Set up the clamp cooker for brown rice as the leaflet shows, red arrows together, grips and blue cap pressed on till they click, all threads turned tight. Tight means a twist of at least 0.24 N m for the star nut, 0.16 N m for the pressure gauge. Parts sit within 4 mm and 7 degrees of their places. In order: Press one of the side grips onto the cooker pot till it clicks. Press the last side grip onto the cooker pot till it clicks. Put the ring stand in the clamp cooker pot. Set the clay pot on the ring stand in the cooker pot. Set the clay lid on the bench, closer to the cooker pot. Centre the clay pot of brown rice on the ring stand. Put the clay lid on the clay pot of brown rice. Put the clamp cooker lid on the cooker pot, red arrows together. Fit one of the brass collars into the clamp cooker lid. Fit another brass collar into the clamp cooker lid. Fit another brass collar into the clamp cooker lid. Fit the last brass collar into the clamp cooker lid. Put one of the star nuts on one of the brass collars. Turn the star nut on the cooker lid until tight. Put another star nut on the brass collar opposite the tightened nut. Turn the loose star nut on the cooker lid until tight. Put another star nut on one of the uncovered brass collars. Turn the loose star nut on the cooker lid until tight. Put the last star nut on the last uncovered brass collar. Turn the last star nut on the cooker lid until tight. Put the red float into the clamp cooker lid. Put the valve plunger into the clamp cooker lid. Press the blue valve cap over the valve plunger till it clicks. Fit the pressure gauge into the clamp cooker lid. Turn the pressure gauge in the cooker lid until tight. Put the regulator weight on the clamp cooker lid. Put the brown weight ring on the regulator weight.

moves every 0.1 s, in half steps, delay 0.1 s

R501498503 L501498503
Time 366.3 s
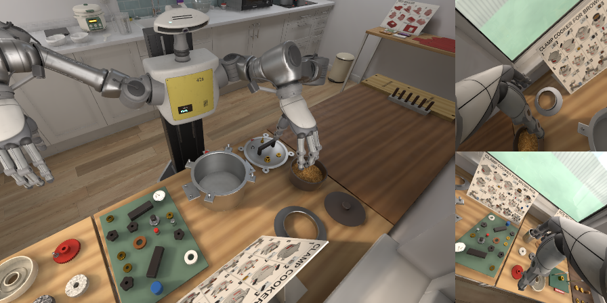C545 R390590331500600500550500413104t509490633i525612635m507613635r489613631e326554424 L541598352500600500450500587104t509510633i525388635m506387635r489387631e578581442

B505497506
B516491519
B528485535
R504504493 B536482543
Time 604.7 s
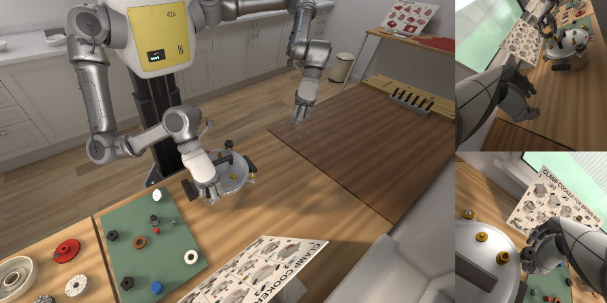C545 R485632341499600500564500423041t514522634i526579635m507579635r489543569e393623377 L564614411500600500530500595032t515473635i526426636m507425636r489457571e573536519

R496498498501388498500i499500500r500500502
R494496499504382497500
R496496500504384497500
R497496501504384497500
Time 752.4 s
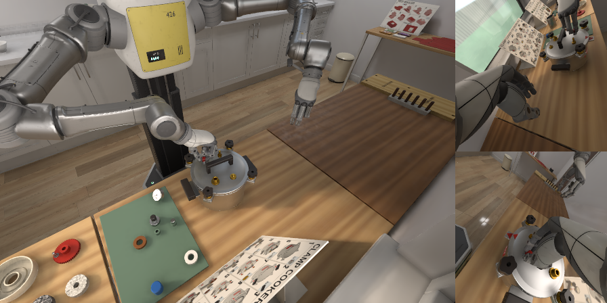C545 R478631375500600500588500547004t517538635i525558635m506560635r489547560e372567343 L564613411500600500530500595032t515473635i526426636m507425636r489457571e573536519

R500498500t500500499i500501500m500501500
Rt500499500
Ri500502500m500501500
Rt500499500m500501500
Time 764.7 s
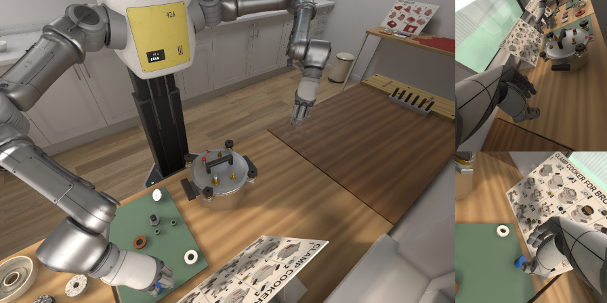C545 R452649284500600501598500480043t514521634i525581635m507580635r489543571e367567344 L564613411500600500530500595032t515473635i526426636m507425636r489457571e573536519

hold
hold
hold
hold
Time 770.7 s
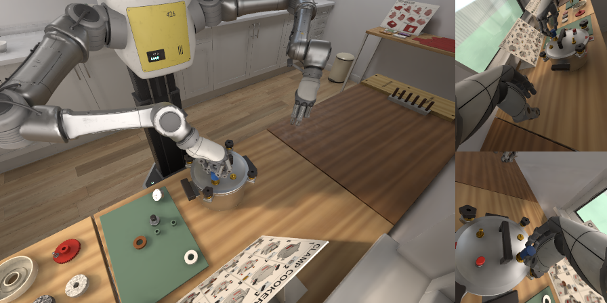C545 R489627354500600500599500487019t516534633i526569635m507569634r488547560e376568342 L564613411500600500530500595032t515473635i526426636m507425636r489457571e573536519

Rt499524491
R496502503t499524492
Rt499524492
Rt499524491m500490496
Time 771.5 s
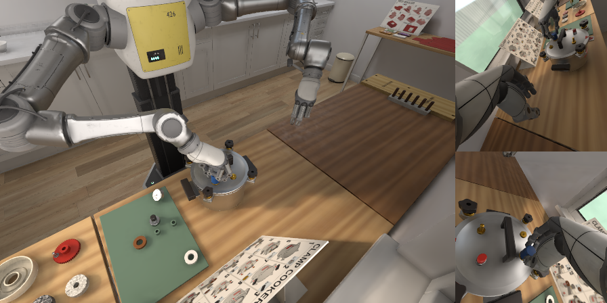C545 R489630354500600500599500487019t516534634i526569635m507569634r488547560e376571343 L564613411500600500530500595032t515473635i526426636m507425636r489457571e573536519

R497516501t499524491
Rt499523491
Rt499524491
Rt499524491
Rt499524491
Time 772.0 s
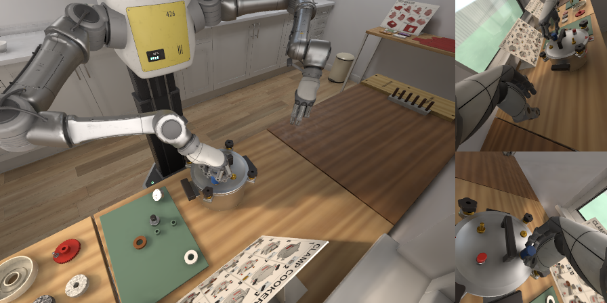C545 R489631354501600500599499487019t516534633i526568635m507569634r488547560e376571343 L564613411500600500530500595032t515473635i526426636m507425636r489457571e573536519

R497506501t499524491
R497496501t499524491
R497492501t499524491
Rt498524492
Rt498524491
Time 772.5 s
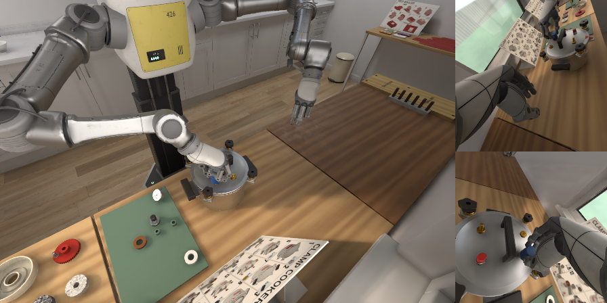C545 R489630354500600500599500487019t516534633i526569635m507569634r488547560e376571343 L564614411500600500530500595032t515473635i526426636m507425636r489457571e573536519

R496494503t498524491
Rt498524491
R499496502t499512496i499493498m500495498
R499500502t500499500i500499500m500499500
R499502502i500501500m500501500
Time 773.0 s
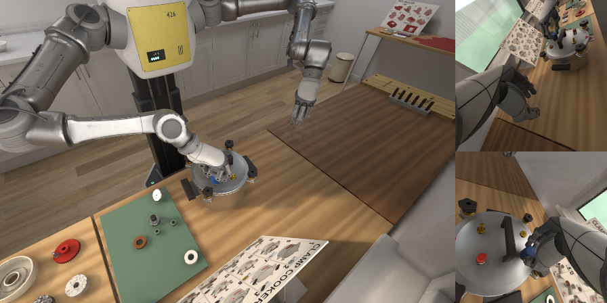C545 R489630354500600500599500487020t516533633i526569635m507569634r488547560e376571343 L564613411500600500530500595032t515473635i526426636m507425636r489457571e573536519

hold
Rt500501500i500501500m500501500
Rt500499500i500502500m500501500
R497500501t499495500i500506500m500505500
Rt499493500i500506500m500508500r500498505
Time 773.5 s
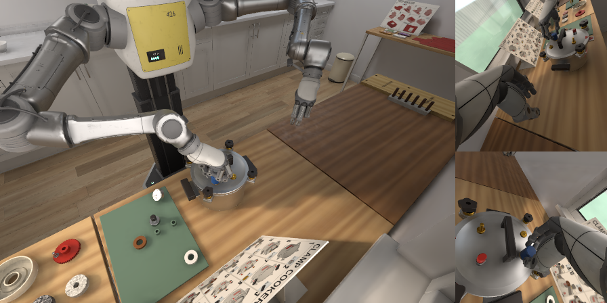C545 R489631354500600500599500487024t515531634i526571635m507571635r488547560e376571343 L564613411500600500530500595032t515473635i526426636m507425636r489457571e573536519

Rm500506500r500499505
Rm500502500r501499506
R497488501r501499506
R497468501i499500500
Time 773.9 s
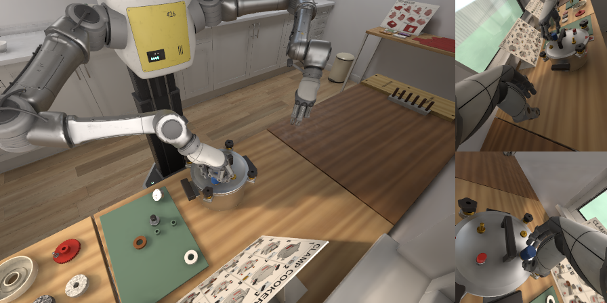C545 R489631354500600500599500487036t514525634i526577635m507578635r489545565e376571343 L564613411500600500530500595032t515473635i526426636m507425636r489457571e573536519

R482450500505504498500t499496500i499504500m500504501r500498504
R456446497514510496500t499493500i500508500m500507501r500499502
R429462494522514493500t498491500i500510500m500509500e423460504
R412494492527518492500
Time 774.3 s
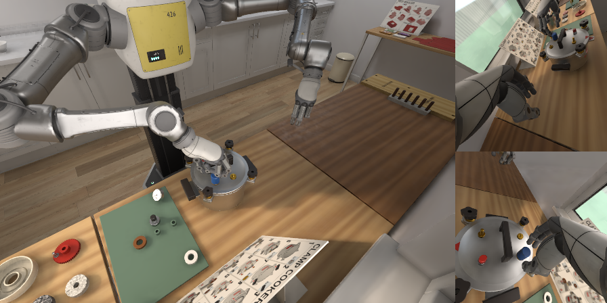C545 R484621354502600506598499482046t514520634i526582635m507582635r489543571e366564343 L564614411500600500530500595032t515473635i526426636m507425636r489457571e573536519

R406524489531520489500i500503500m500504500
R408544490533520488500
R413552490532520487500
R414558491531520485500
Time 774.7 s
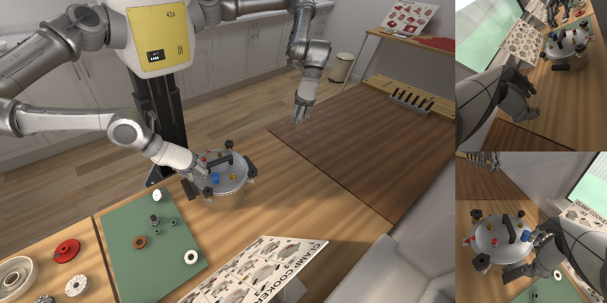C545 R466626352513596526595496468056t513515634i526587635m507587635r489543571e345563350 L564613411500600500530500595032t515473635i526426636m507425636r489457571e573536519

R413558492529520484500
R411558493529520484500
R423550495524516485500
R446538496517512489500
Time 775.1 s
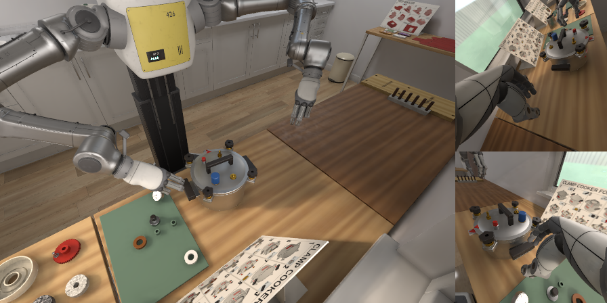C545 R448638351528586542589494454056t513515634i526587635m507587635r489543571e331562357 L564613411500600500530500595032t515473635i526426636m507425636r489457571e573536519

R462526500514508491500
R469522499511506492500e507462490
R470522493507510495500
R463526496511510492500e532452478
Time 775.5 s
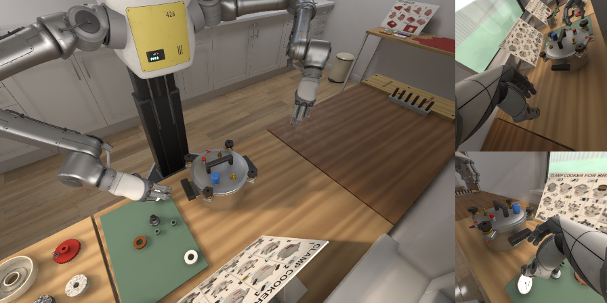C545 R441643351536580548585492449056t513515634i526587635m507587635r489543571e330557357 L564613411500600500530500595032t515473635i526426636m507425636r489457571e573536519

R443538501516510486500e536460474
R432544505520510484500e525482484
R446548508516508488500
R473538504508504493500
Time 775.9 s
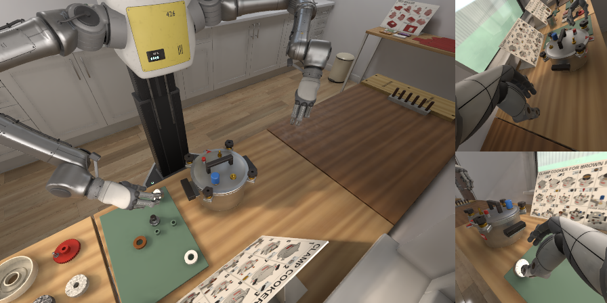C545 R430652350548571552580490440056t513515634i526587635m507587635r489543571e334553355 L564613411500600500530500595032t515473635i526426636m507425636r489457571e573536519

R491520504504502497500
hold
hold
hold
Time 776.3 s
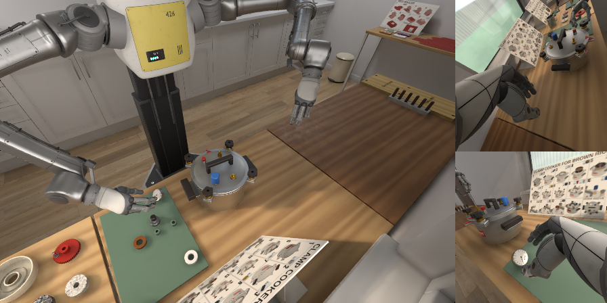C545 R429655350550568553579490439056t513515634i526587635m507587635r489543571e334555354 L564613411500600500530500595032t515473635i526426636m507425636r489457571e573536519

hold
R507508508
R515518515502498501500
R519524519504498502500
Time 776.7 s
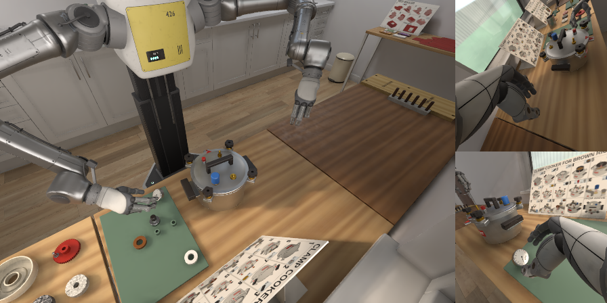C545 R430657352550568554579491439056t513515634i526587635m507587635r489543571e335557354 L564613411500600500530500595032t515473635i526426636m507425636r489457571e573536519

R520524522
R516522522
R512518520t500503500i500498500m500498500
R509512514500500500500t501506500i500495500m500495500
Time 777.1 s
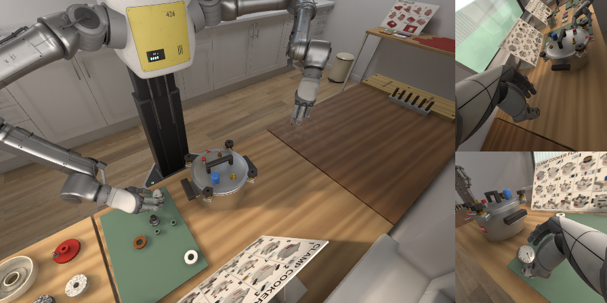C545 R434662355549568555579492440056t513515634i526587635m507587635r489543571e337562354 L564613411500600500530500595032t515473635i526426636m507425636r489457571e573536519

R505506507t501509500i500491500m500491500
Rt502510500i500490500m500490500
Rt500502500i500499500m500499500
Rt500508499i499497500m500498499r500500498
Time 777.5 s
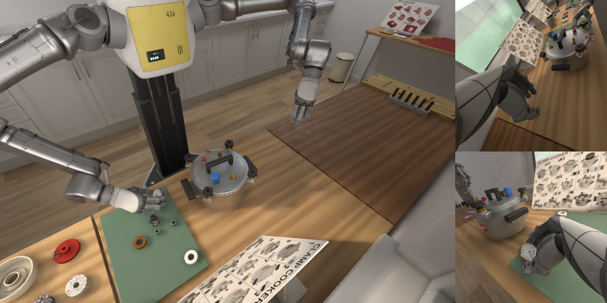C545 R434663356549568555579492440041t514522634i526579636m507579636r489543571e338563354 L564613411500600500530500595032t515473635i526426636m507425636r489457571e573536519

Rt501516497i499494499m499495498r500500497
Rt501520495i499490498m499491497r500500497
R501498503t501518496r500500497
R501496503t501520495i499487497m500489497r500500497
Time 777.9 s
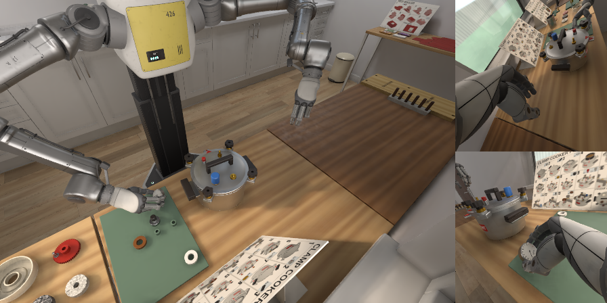C545 R434663356549568555579492440038t514525634i526580635m506579635r489543568e338563354 L564613411500600500530500595032t515473635i526426636m507425636r489457571e573536519

R499484502t501520495r500500497
R499468502t501520495r500500497
R500454500499500502500t501520495r500501497
R500446496496498503500t501520495r500501497
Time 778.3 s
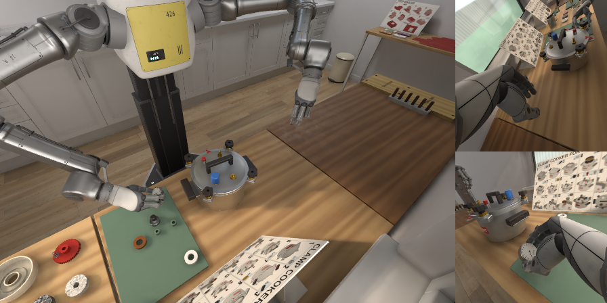C545 R434658356548568555579492440038t514524634i526579635m507578635r489544564e335559354 L564613411500600500530500595032t515473635i526426636m507425636r489457571e573536519

R505430487492496507500t501520495m500491498
R512418482486492513500t501521495r500501498
R523430487484490514500t501521495
R532450499484490512500t501521495r500501499e476514515
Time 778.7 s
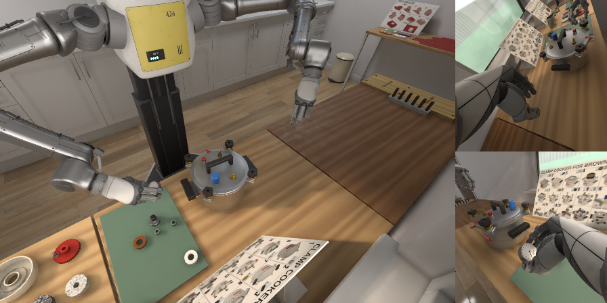C545 R436645352542575551582493443038t514524634i526579635m507578635r489545561e332551355 L564613411500600500530500595032t515473635i526426636m507425636r489457571e573536519

R534460504485490510500t501521495r499502499e474544520
R539460503482490513500t501521495e494542508
R554456506476486515500t501521495e522530489
R565456505474484515500t501521495e540522476
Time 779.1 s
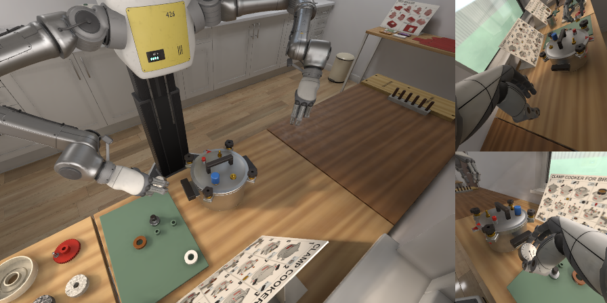C545 R445636352528586543588495452038t514524634i526579635m507578635r488547560e330557358 L563613411500600500530500595032t515473635i526426636m507425636r489457571e573536519

R567454506474482515500t500521495e552520471
R566454508472482515500t500521495e558512467
R564454511470482514500t500521495e566504465
R564456511471482512500t500521495e573500464
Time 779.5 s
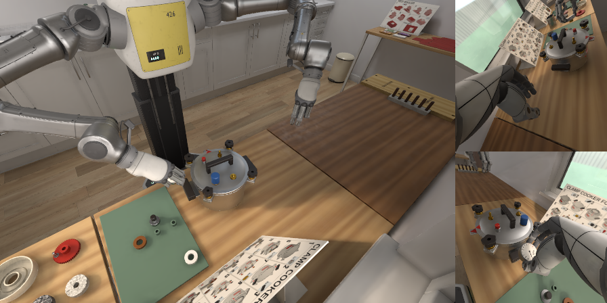C545 R458628353513595528593497465038t514524634i526579635m507578635r488547560e341559351 L564614411500600500530500595032t515473635i526426636m507425636r489457571e573536519

R565456510471482512500t500521495e577502466
R561458510471482512500t500521495
R558460510472484510500t500521495
R547466509477486506500t500521495
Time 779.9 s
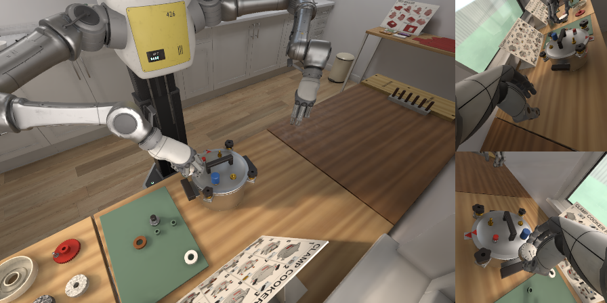C545 R471620353503600509597499477038t514524634i526579635m507578635r488547560e356559345 L564613411500600500530500595032t515473635i526426636m507425636r489457571e573536519

R535474507482490504500t500521495
R518484505489494503500t500521495
R505492503t500521495
Rt500521495
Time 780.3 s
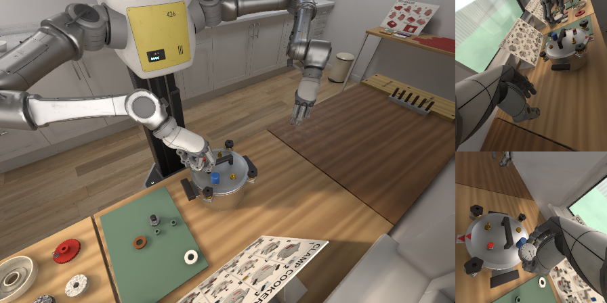C545 R476616354500600500598500482038t514524634i526579635m507578635r488547560e363558343 L564613411500600500530500595032t515473635i526426636m507425636r489457571e573536519

Rt500521495
Rt500521495
R502494501500496500500t500521495
R507488504500490500500t500521495
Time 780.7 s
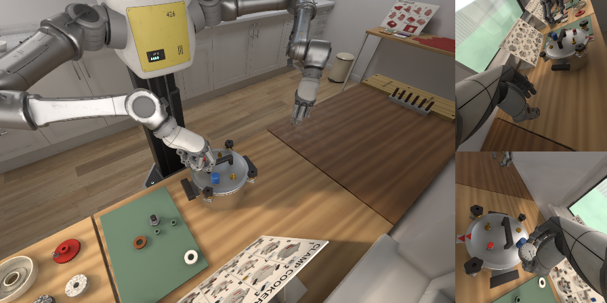C545 R476616354500600500599500483038t514524634i526579635m507578635r488547560e363558343 L564613411500600500530500595032t515473635i526426636m507425636r489457571e573536519

R513486505500480500500t500521495
R520492506500472500500t500521495
R524496506500466500500t500521495
R526500507500464500500t500521495
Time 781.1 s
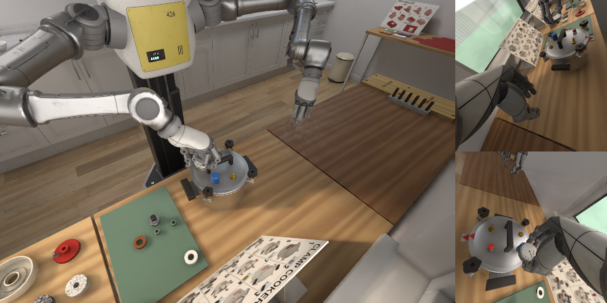C545 R480615354500600500600500501038t514524634i526579635m507578635r488547560e367554342 L564613411500600500530500595032t515473635i526426636m507425636r489457571e573536519

R528500506500464500500t500521495
R528500506501462498500t500521495
R528500506501462498500t500521495
R528502508500462500500t499521495i498488498e550488495
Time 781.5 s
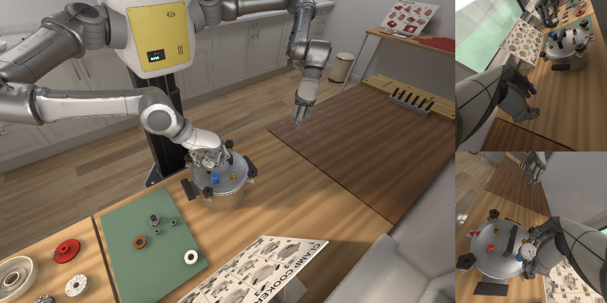C545 R486616355500600500596500528038t514524634i526579635m507578635r488547560e375552340 L564613411500600500530500595032t515473635i526426636m507425636r489457571e573536519

R528500508500462500500t499521495e552490496
R528500508500462500500t499521495
R528502508500462500500t499521495
R527500505498464499500t499521495
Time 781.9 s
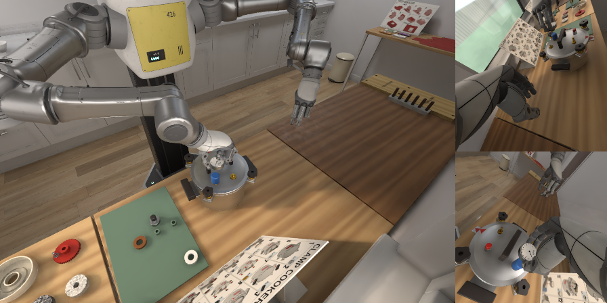C545 R492616357500600500586500551038t514524634i526579635m507578635r488547560e383550340 L564614411500600500530500595032t515473635i526426636m507425636r489457571e573536519

R526502507500464500500t499521495
R526504507500462500500t499521495
R528504508500462500500t499521495
R526506507500462500500t499521495
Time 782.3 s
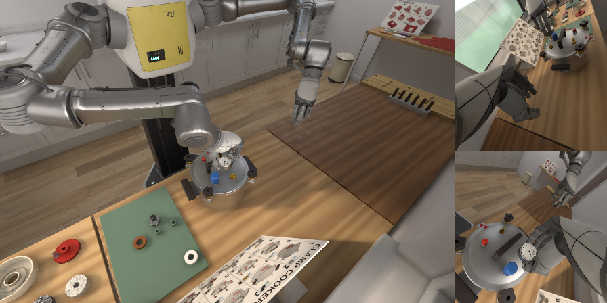C545 R499618358500600500567500574038t514524634i526579635m507578635r488547560e397555341 L564613411500600500530500595032t515473635i526426636m507425636r489457571e573536519

R526506507500462500500t499521495
R524510506500464500500t499521495e564514516
R518514505500472500500t499521495e553512515
R509518505500482500500t499521495e539514512
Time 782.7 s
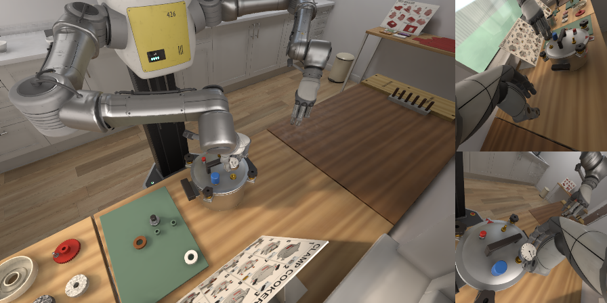C545 R504620359500600501546499589038t514524634i526579635m507578635r488547560e409558343 L564613411500600500530500595032t515473635i526426636m507425636r489457571e573536519

R502516501497492501500t499521495e523510508
Rt499521495
Rt499521495
R496498503t498521495
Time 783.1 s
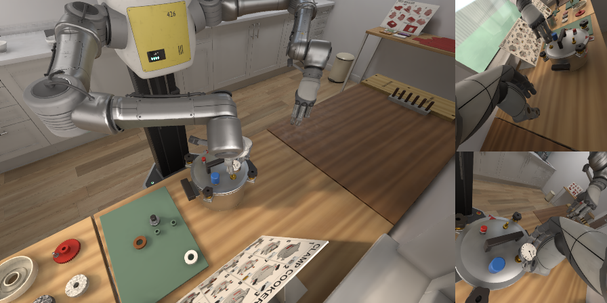C545 R505622359500600500543500590038t514524634i526579635m507578635r488547560e411558344 L564613411500600500530500595032t515473635i526426636m507425636r489457571e573536519

Rt498521495
R497508501t498521495
R496520500t498521495
R495528502t498521495
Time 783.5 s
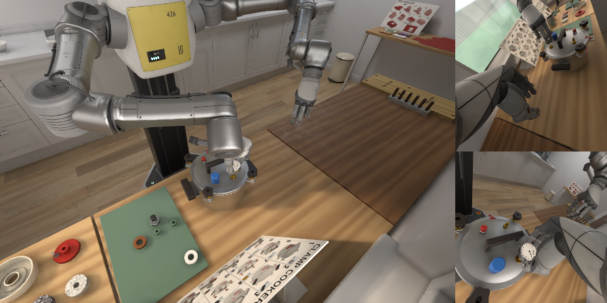C545 R505625359500600500543500590038t514524634i526579635m507578635r488547560e411560344 L564614411500600500530500595032t515473635i526426636m507425636r489457571e573536519

R496528503t498521495
R496520503t498521495
R497508501t498521495
Rt498521495
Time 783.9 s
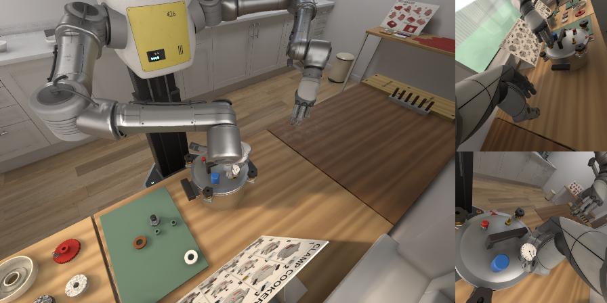C545 R504628359500600499543501590038t514524634i526579635m507578635r488547560e411562344 L564613411500600500530500595032t515473635i526426636m507425636r489457571e573536519

Rt498522495m501492498
Rt498522494i499490498m501493498
R495502502500528500500t498522494
R495502502500574500500t498522494e441486482
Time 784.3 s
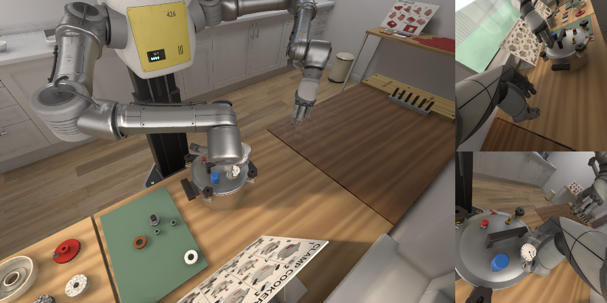C545 R505629359500600499549501587038t514523634i526578635m508577635r488547560e410562344 L564614411500600500530500595032t515473635i526426636m507425636r489457571e573536519

R495502502500600500500t498523494
R495502502499598497500t498523494
R494502503499592497500t498523494e446514494
R495502504501590498500t498522494
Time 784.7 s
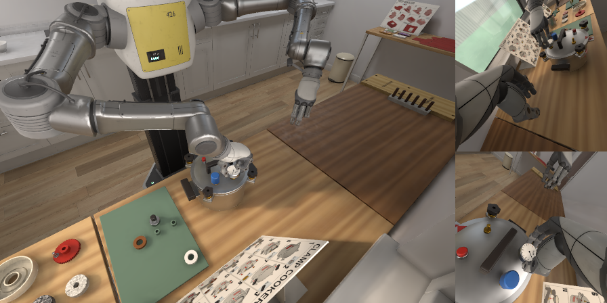C545 R504629358499600499593501536038t514523634i526578635m508577635r488547560e396559341 L564613411500600500530500595032t515473635i526426636m507425636r489457571e573536519

R497502505501592498500t498522494
R497500505499600497500t498522494
R497502505499610497500t498523494
R499500506499616497500t498522495
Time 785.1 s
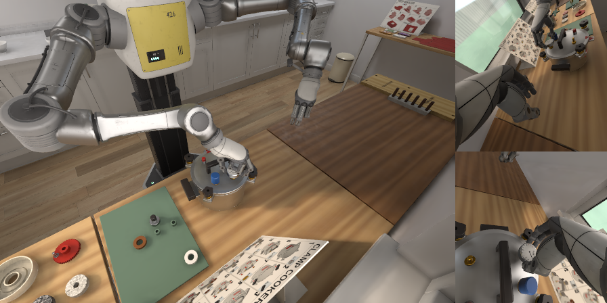C545 R504629359500600501594501467038t514523634i526578635m508577635r488547560e394574344 L564613411500600500530500595032t515473635i526426636m507425636r489457571e573536519

R500500504498618499500t498522495
R502500505497618501500t498522495
R502500505499618502500t498522494e603552550
R500500504499596502500t499512498i499495499m500496499
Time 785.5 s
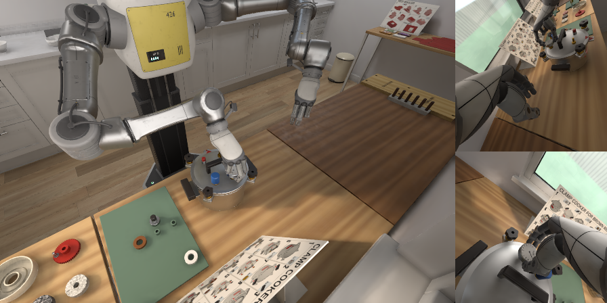C545 R504629359501600501548500412038t514523634i526578635m508577635r488547560e404585350 L564613411500600500530500595032t515473635i526426636m507425636r489457571e573536519

R501500503498556504500t500500499i501500500m500499500
R501500503499524502500t500499500i500501500m500501500
hold
Rt500500501i500501500m500501500
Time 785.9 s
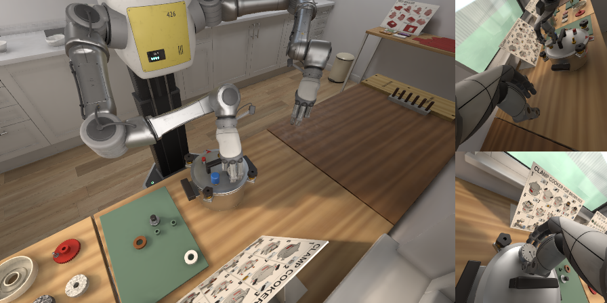C545 R504629359500600501513501401042t514521634i526579635m508579635r488547560e416591356 L564614411500600500530500595032t515473635i526426636m507425636r489457571e573536519

Rt500499500i500501500m500501500
Rt499496500i500505500m500505500
Rm500505500r500498505
Rt500498500m500505500r500499505
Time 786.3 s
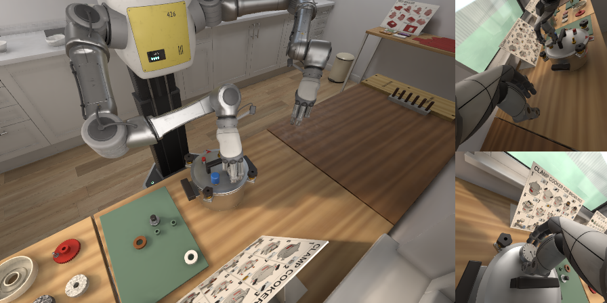C545 R505629359500600500513500401049t513518634i526583635m508583635r488546561e417591356 L564614411500600500530500595032t515473635i526426636m507425636r489457571e573536519

R497498501500476500500m499501500r500499506
R498498499500436500500r501499506e446468465
R495498497498404499500
R494498499501392498500r501498504
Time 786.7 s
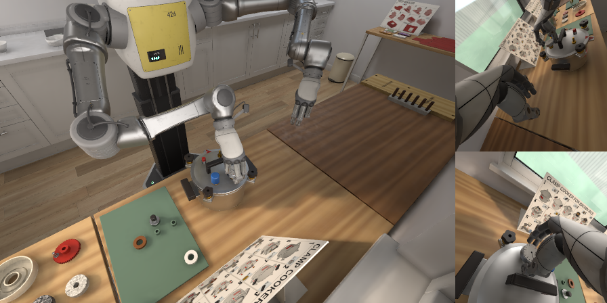C545 R505629359499600500550500413051t513517634i526585635m507585635r489545569e408586351 L564613411500600500530500595032t515473635i526426636m507425636r489457571e573536519

R494498499501390498500r500499502e415446459
R496496500501390498500
R497496501501390498500
R497496501504390497500
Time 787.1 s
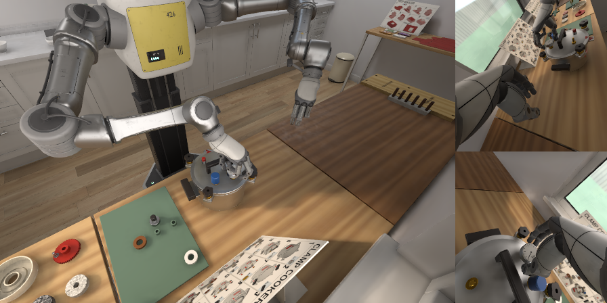C545 R504629359498600499594501465051t513517634i526585635m507585635r489544571e396577345 L564613411500600500530500595032t515473635i526426636m507425636r489457571e573536519

R496496498504394497500e505398478
R497494496504406497500
R498494495503414499500
R499494497503412499500e549486506
